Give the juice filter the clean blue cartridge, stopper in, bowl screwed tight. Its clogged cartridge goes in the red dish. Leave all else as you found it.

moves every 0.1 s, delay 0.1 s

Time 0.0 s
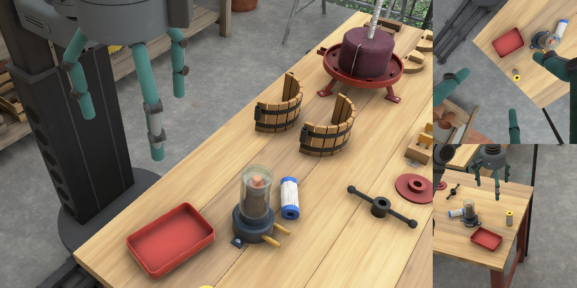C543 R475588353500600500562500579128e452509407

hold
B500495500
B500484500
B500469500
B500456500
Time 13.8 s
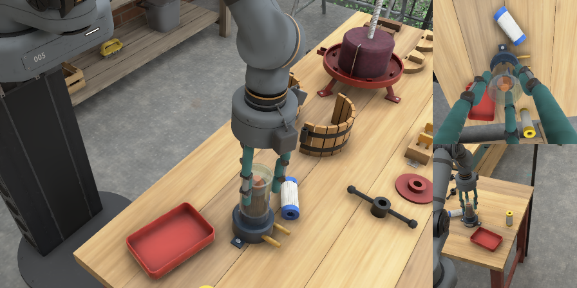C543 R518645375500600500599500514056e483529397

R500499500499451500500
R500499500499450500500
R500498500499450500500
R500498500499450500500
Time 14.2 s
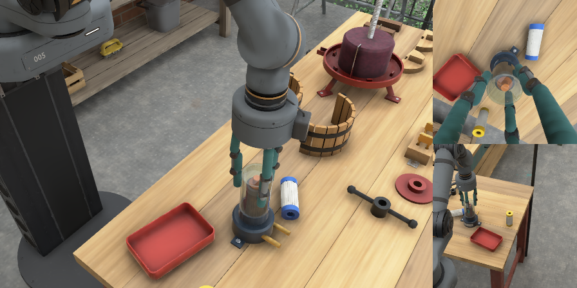C543 R518645375500600500562500578056e482529396

R500498500499450499500
R500498500500450499500
R500498500500450499500
R500498500500450499500
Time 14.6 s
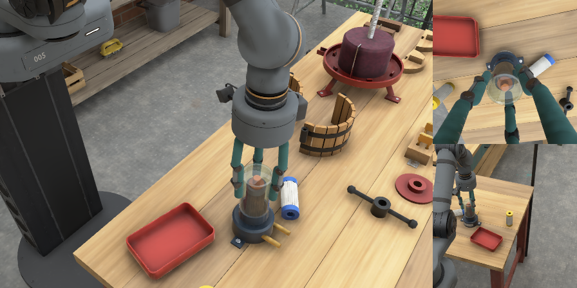C543 R518645375499600500500500600056e482529395

R500498500500450499500
R500497500500450499500
R500497500500451499500
R500497500500451499500
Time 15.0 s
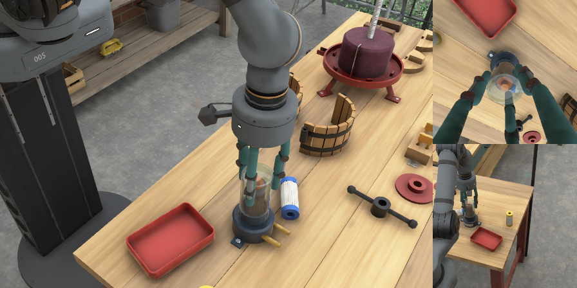C543 R518645375499600500431500572056e481529394

R500497500500450499500
R500497500500450499500
R500497500500450499500
R500497500500450499500
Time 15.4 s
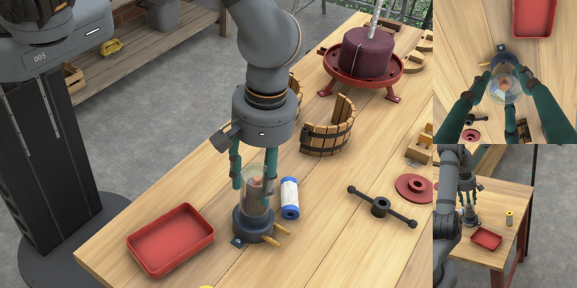C543 R518645375500600500400500505056e479530393

R500497500500454500500
R500497500500471500500
hold
hold
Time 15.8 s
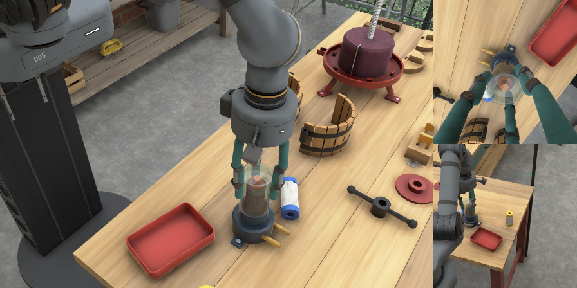C543 R518645375500600500412500453056e479530393

hold
R500497500500500500513
hold
R500497500
hold
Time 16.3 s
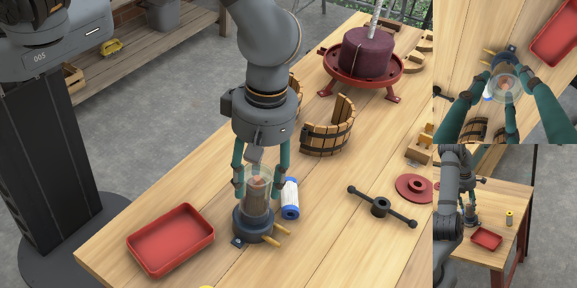C543 R518644375500600500412500452062e478530393

hold
hold
R500500500500512500500
R500500500500534500500
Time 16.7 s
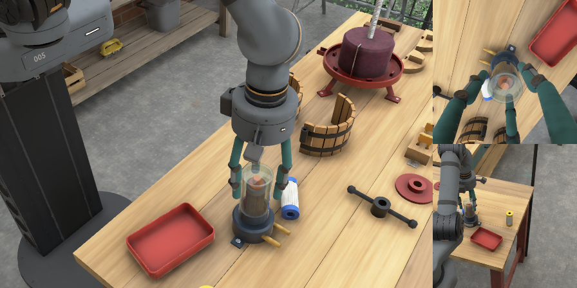C543 R518644375500600500411500455069e479530393

R500501500500549500500
R500501500500553500500
R500500500500553500500
R499500500500554500500
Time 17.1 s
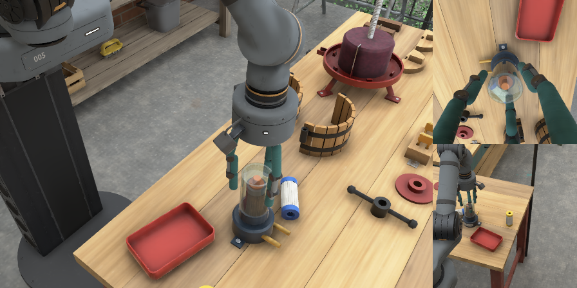C543 R518644375500600500401500515069e479530393

R499501500500554500500
R500501500500553499500
R501500500500553499500
R500500500500554500500
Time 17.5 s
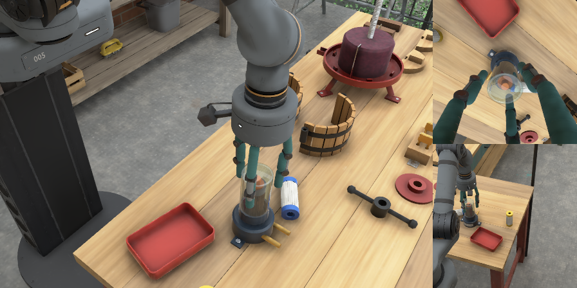C543 R518644375500600500452500588069e480529394

R500500501500553500500
R500500501500553500500
R500500500500553500500
R500500499500553500500
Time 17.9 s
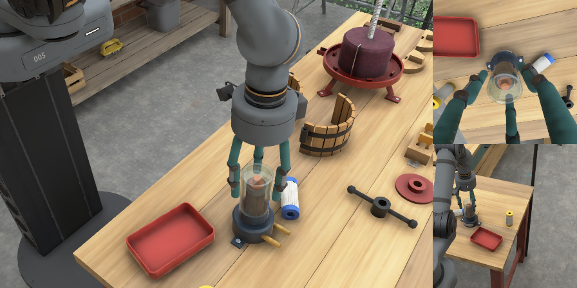C543 R518644375500600500531500595069e482528395

R500501500500554500500
R500501500500554500500
R500500500500553500500
R500500500500553499500
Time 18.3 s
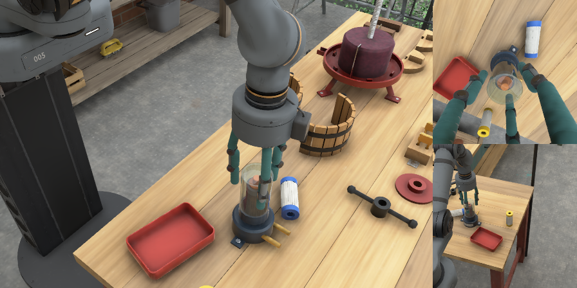C543 R518645375499600500591500542069e483529396

R500500500500553499500
R500500500500553500500
R500500500500554501500
R500501500500554500500
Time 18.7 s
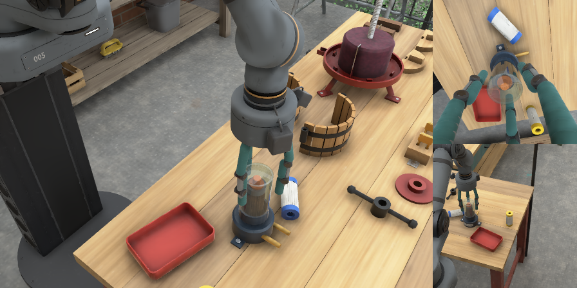C543 R518645375500600500593500462069e484529398

R500501500500541500500
R500500500500519500500
hold
hold
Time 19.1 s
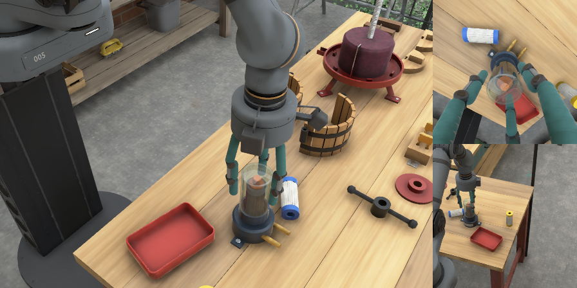C543 R518645375500600501565500424069e484529398

R500500500500499500460
R500500500500500500460
R500500500500500500460
R500500500500500500460
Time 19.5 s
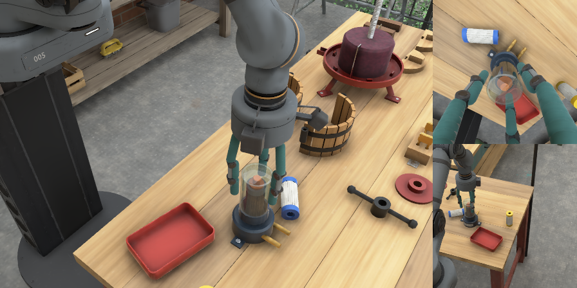C543 R518645375500600501565500424059e484529398

R500500500500500500460
R500500500500500500460
R500500500500496500490
R500500500499477500490
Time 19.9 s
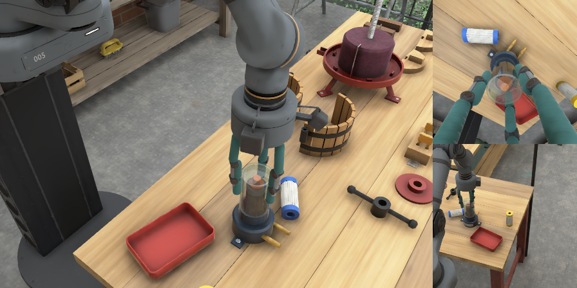C543 R518645375500600501565500424056e484529398

R500499500499457500490
R500499500500448500500
R500499500499447500500
R500499500499447500500
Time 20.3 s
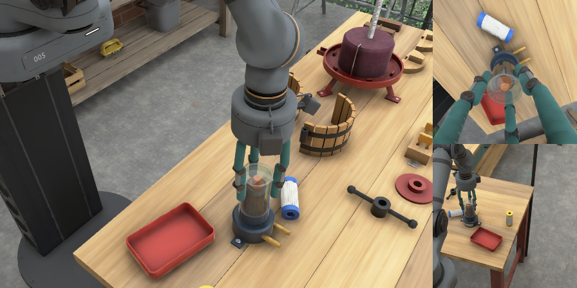C543 R518645375500600501595500468056e483528397

R500499500499446500500
R500498500499446500500
R500498500499447500500
R500498500499447500500
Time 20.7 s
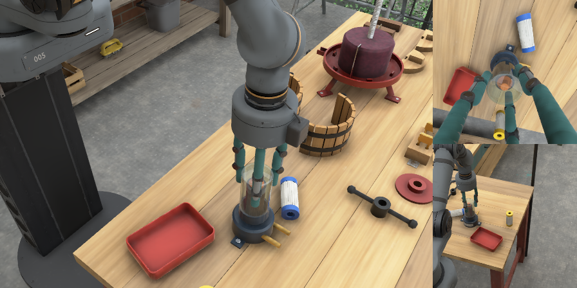C543 R518645375500600501583500556056e482529396

R500498500499446500500
R500498500499446499500
R500498500499447499500
R500498500500447499500
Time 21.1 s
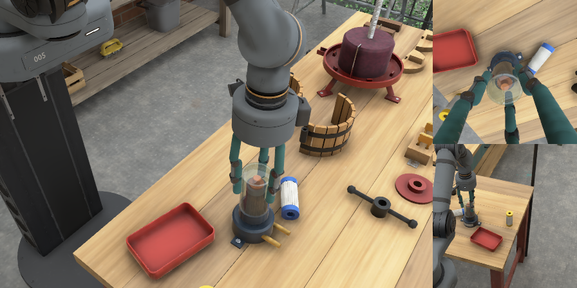C543 R518645375499600500525500597056e482529395

R500497500500446499500
R500497500500446499500
R500497500500447499500
R500497500500447499500
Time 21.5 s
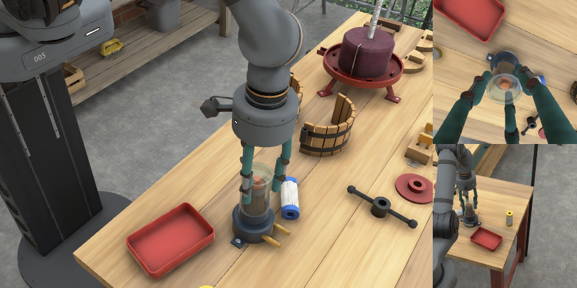C543 R518644375499600500446500584056e481529394

R500497500500447499500
R500497500500447499500
R500496500500446499500
R500496500500446499500
